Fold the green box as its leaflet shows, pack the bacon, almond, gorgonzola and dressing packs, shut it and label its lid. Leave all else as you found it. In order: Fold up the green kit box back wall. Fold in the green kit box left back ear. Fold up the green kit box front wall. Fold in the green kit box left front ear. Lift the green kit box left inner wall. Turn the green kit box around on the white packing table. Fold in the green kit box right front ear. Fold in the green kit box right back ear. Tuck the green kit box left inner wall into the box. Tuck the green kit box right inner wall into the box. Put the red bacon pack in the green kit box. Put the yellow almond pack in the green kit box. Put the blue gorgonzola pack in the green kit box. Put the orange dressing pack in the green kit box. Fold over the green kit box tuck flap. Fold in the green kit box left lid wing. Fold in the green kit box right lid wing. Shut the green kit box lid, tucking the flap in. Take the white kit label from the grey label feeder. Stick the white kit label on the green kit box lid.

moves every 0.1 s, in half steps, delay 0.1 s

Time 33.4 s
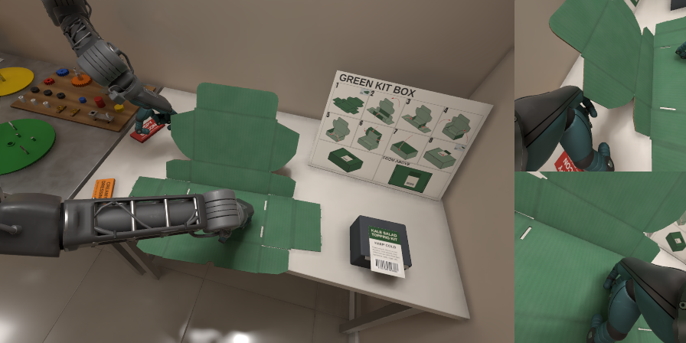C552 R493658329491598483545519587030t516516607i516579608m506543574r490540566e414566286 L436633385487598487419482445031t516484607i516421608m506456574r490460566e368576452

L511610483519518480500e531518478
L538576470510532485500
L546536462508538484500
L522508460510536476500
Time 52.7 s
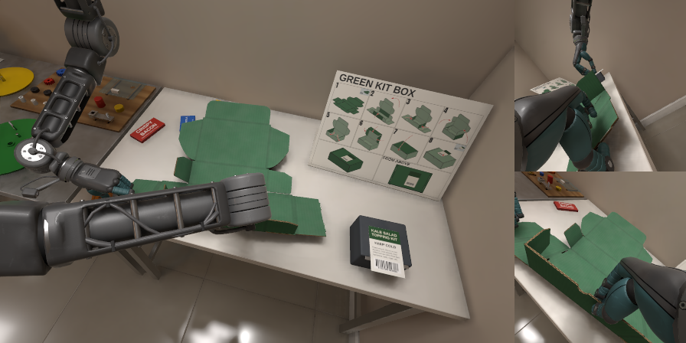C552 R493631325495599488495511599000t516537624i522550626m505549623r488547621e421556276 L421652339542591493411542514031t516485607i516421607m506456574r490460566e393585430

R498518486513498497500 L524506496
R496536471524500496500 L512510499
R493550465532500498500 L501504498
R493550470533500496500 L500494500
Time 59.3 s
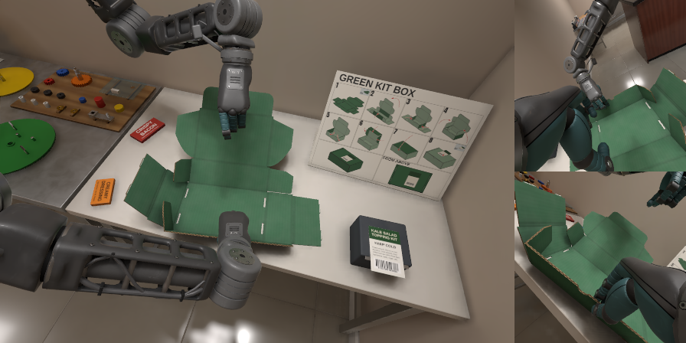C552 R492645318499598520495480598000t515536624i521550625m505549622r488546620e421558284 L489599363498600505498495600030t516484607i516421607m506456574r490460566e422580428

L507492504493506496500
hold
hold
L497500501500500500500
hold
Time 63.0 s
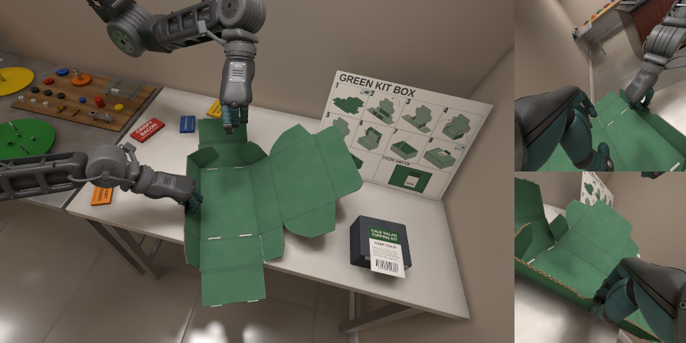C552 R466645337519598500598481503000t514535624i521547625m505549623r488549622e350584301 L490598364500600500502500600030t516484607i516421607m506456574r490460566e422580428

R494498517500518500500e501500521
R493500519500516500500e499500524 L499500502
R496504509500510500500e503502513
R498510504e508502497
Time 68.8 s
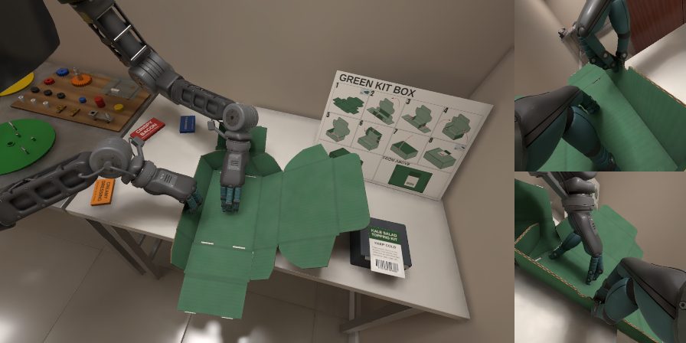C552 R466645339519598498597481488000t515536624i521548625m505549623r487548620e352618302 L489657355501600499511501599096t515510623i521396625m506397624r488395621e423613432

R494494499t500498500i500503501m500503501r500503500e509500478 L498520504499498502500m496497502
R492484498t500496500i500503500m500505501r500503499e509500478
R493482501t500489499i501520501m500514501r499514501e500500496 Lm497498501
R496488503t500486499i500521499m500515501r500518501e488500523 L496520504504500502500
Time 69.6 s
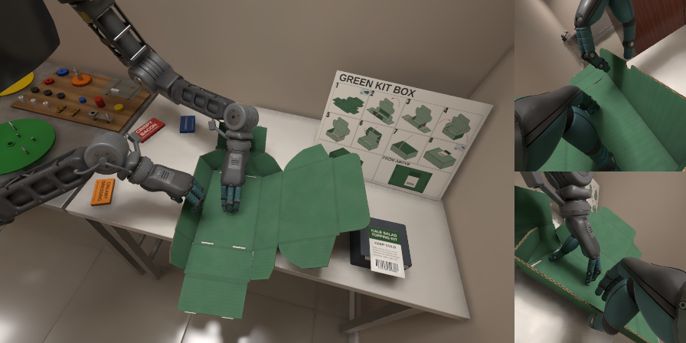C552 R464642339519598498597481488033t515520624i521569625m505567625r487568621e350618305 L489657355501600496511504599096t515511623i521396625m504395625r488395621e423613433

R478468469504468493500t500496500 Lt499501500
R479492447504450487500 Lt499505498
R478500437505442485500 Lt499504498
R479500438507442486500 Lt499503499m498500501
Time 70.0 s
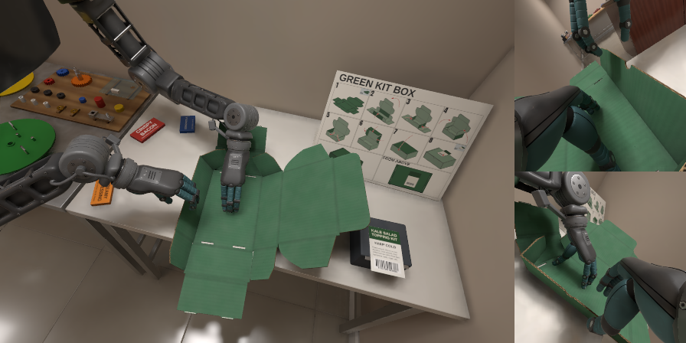C552 R460635334524597503597476506048t515516624i521578625m504578625r487579622e345616291 L489657355501600496511504599096t515511622i521396625m503395625r488395621e423613433

R483498440509444487500 Lt499503499
R484498443508446488500
R486498448505452489500
R487500455505456489500 Lm499499500
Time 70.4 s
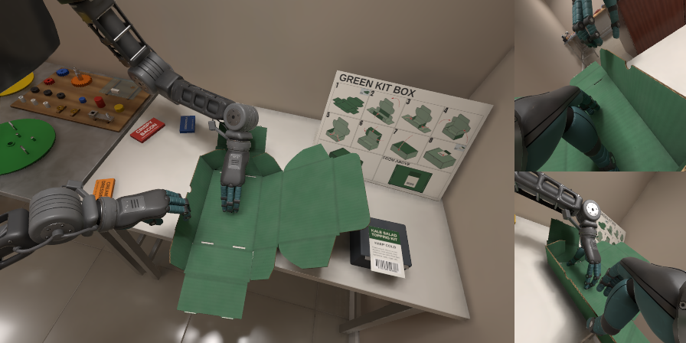C552 R456635323529594519583465543048t515516624i521578625m504578625r487579622e346600254 L489657355501600495511505599096t515514621i521396625m503396625r488395621e423613433

R488502461506462492500
R493502465505472494500
R496504476504480497500
R496506482504482497500e528456476 Lm499499501
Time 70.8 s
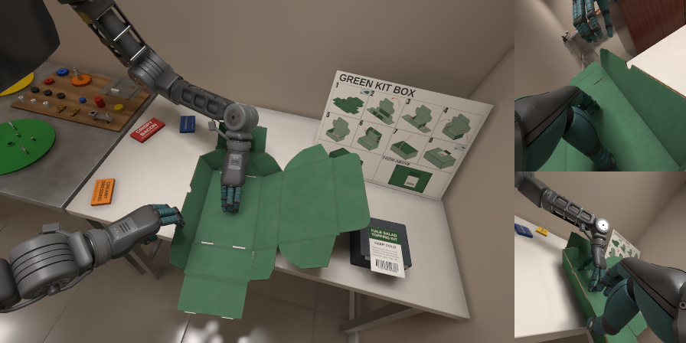C552 R454634316529591530566458562048t515516624i521578625m504578625r487579622e356577233 L489657355501600495511505599096t515515621i521396625m504396625r488395621e423613433

R497504483504482497500
R495504484504482497500
R496504489504478497500 Lm499499502
R503516490507462495500e496556530
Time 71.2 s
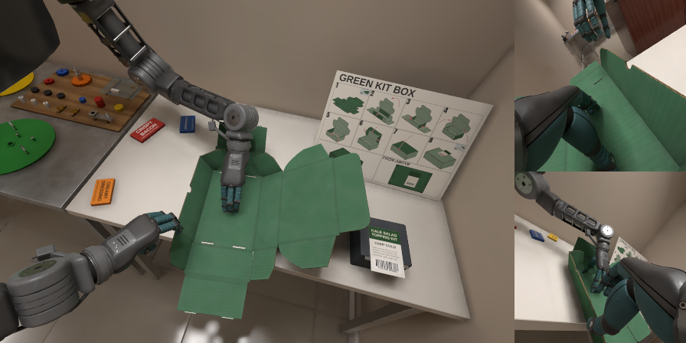C552 R454635312527590535557456569048t515516624i521578625m504578625r487579622e359572230 L489657355501600495511505599096t515514621i521396625m504396625r488395621e423613433

R513526488513448493500
R519534494517442493500
R527528496514446494500
R543512499504466497500 Lm499500501
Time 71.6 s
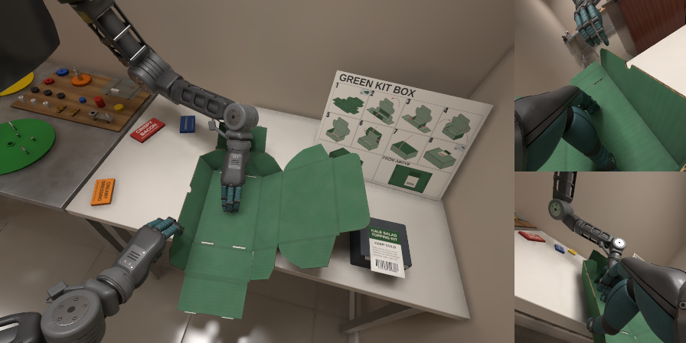C552 R456640310518585550530447580048t515516624i521578625m504578625r487579622e363585237 L489657355501600495510505599096t515514621i521396625m504395625r488395621e423613433

R560496501495488502500
R575490502495504502500
R583490508497514501500e556510521
R581492529498522499500t499500500e547510521
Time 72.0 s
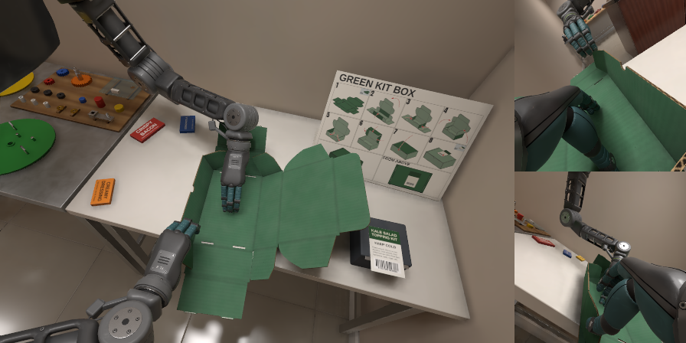C552 R467640311512584552518446583048t516515624i521578625m504578625r487579622e377591244 L489657355501600495510505599096t515515621i521396625m504395625r488395621e423613433

R569492550498526499500
R542490568500530500500t498500500
R509488576500528500500
R474490579501516498500
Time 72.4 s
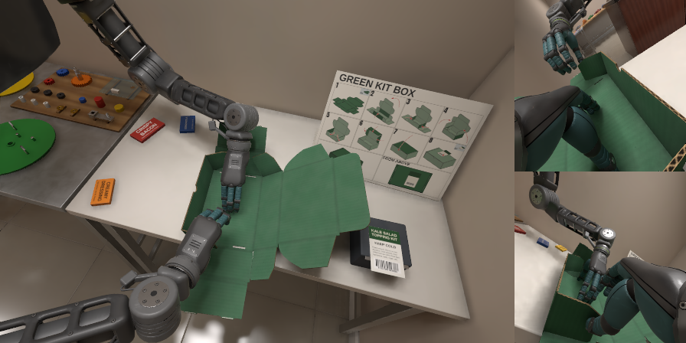C552 R482638320520585549532447578049t515514624i521578625m504578625r487579622e384594248 L489657355501600495511505599096t515515621i521396625m504395625r488395621e423613433

R450496573501506498500t499502500 Lm498500501
R432512564t500502500e470500492
R434520547
R484500505t502501500 Lm498501501
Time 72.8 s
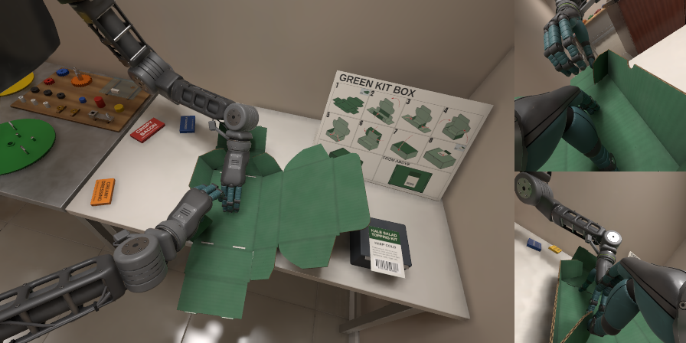C552 R474638335524585547538447576048t513515624i521578625m504578625r487579622e379595247 L489657355501600495511505599096t515515621i521396625m504395625r488395621e423613433

R537474462
R565468428496504503500
R559480413491512504500 Lm499501501
R541492404487528509500 Lm499501501
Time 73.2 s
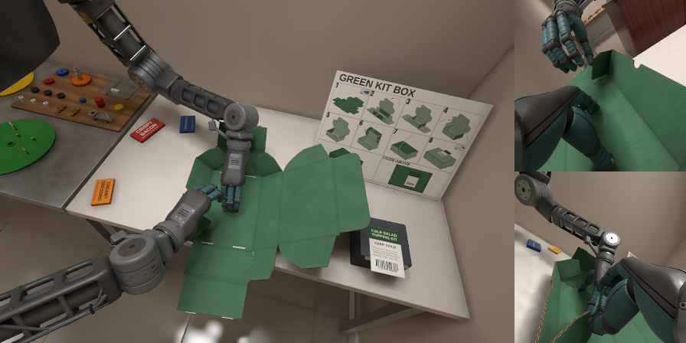C552 R477635330524585547539448576047t515516624i521578625m504578625r487579622e381593246 L489657355501600495511505599096t515515621i521396625m504395625r488395621e423613433

R529500401482544513500t500499500
R529504402480552517500
R539508408479550519500
R561522414479546525500
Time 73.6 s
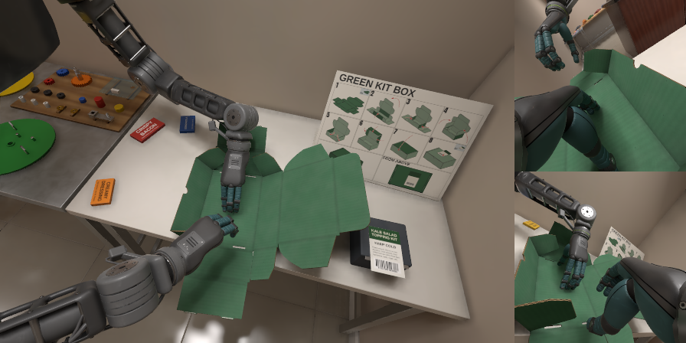C552 R485635309526592529563461568048t515515624i521578625m504578625r487579622e380584238 L489657355501600495511505599096t514515621i521396625m504396625r488395621e423613433

R580538421478544531500
R595546427479542534500e589512542
R594552433479538532500e597508553
R579560454486528524500
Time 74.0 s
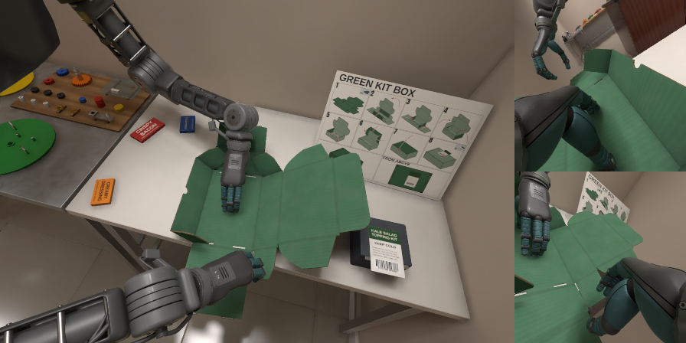C552 R500642292512599508586486548048t515515624i521578625m504578625r487579622e391583242 L489657355501600495511505599096t514515621i521396625m504395625r488395621e423613433

R557566488491512513500
R538550526495490506500
R524522546498470499500
R496490536506458487500 Lm499501502
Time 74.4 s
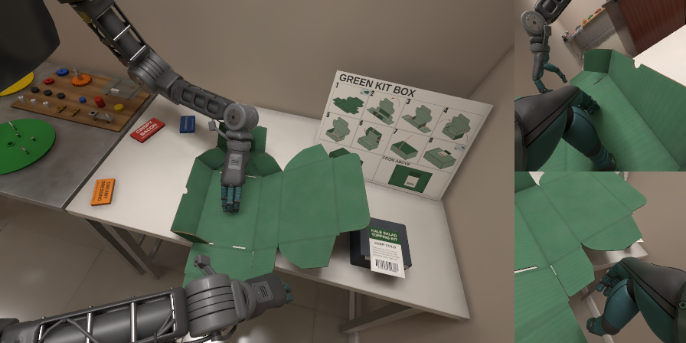C552 R513653287500600500591500541048t515515624i521578625m504578625r487579622e407585253 L489657355501600495511505599096t514515621i521396625m504395625r488395621e423613433

R465472516515452479500
R443464503518452478500
R438464512517454484500
R440466530511464492500
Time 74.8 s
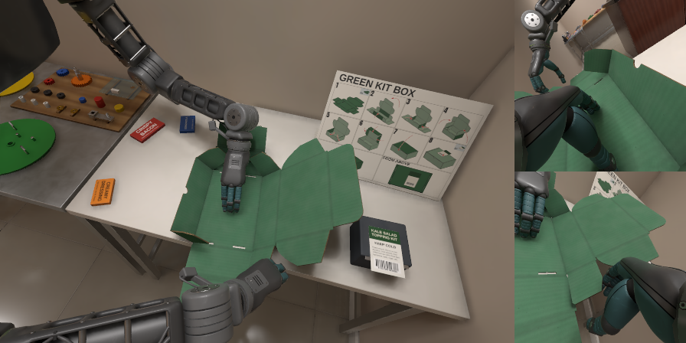C552 R510648292511599509573486566049t515515624i521579625m504578625r487579622e402586250 L489657355501600495511505599096t515516621i521396625m504396625r488395621e423613433

R453470546506478496500
R468476560503498499500
R483484570500516500500 Lm498501501
R503492580500534500500i500501501
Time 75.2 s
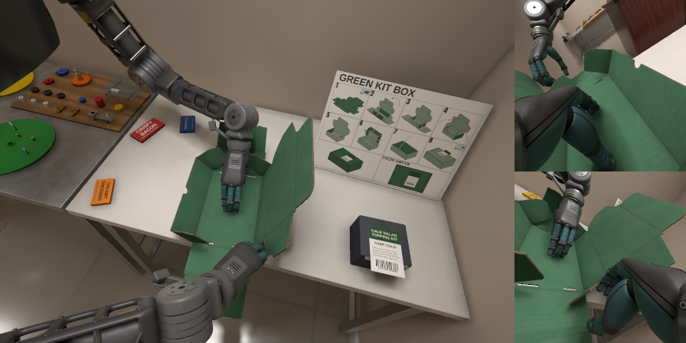C552 R500642301514598516561479576048t515515624i521577625m504578625r487579622e396586247 L489657355501600495511505599096t514516621i521396625m504396625r488395621e423613433

R517502582503546499500i500502501
R531512576503546499500
R537520561500538500500
R526514533500522500500i501502500
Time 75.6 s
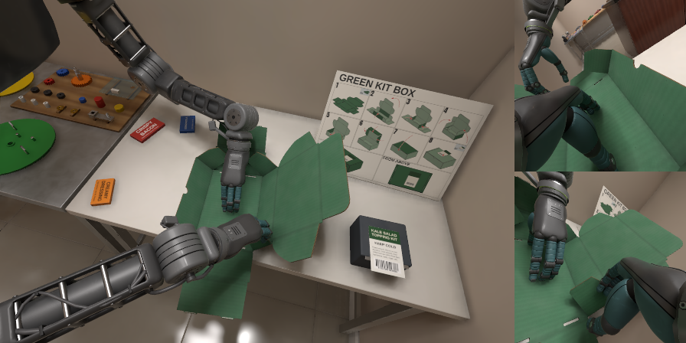C552 R503642316517598512580479556048t515515624i521577626m504578625r487579622e398591252 L489657355501600495511505599096t514516620i521396625m504395625r488395621e423613433

R508506511
R499502497498502499500
Ri500501499 Lm499502501
R500502500500500500500 Lt501500500
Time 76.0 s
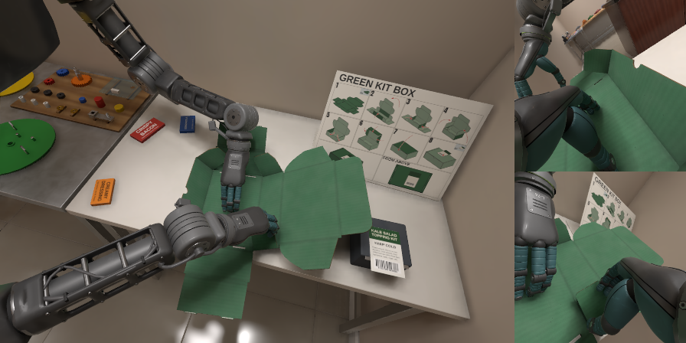C552 R507643320518598510585479548049t515515624i522579626m504578625r487579622e399594257 L489657355501600495511505599096t514516620i521396625m504396625r488395621e423613433

hold
hold
hold
R499502502500502500500
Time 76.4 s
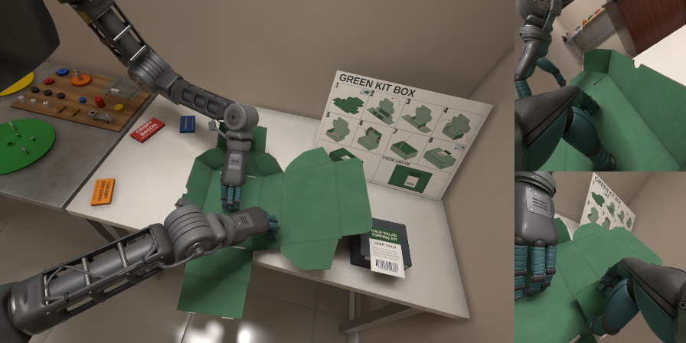C552 R507644320519598510585479548049t515515624i521579625m504578625r487579622e400594257 L489658355501600495511505599096t514516620i521396625m504395625r488395621e423613433

R510514507500508500500 Lm499502502
R516520513500512500500i500500501
R496498498500506500500
R462468479500496500500
